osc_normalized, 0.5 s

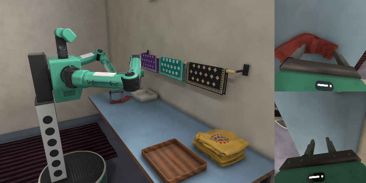R 545 -228 233, 0 1 -100, 100 1 0, 40. L 479 86 30, -4 0 -100, -100 2 4, 100. Base. Camera -67 -1464 637, 42 85 -31, 89 -45 -3

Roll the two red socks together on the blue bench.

[-0.002, 0.000, 0.001, 0.000, 0.000, 0.000, 0.27, 0.069, 0.015, 0.151, -0.001, -0.009, 0.221, -0.50, 0.000, 0.000, 0.000]
